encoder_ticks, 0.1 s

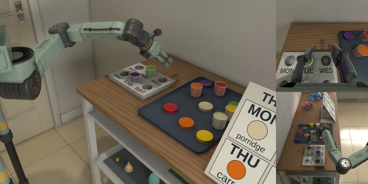R joints -62 95 75 115 -59 -86 111, 820 88 115, 67 21 -72, 30 -95 0, 60. Torso joints 619. Base. Camera 293 -852 629, 33 77 -54, 92 -40 0
1338,3124,2906,3356,1379,1074,3314,60,619,0,0,2048

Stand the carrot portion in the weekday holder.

1409,3135,2916,3311,1371,1096,3326,60,618,0,0,2048
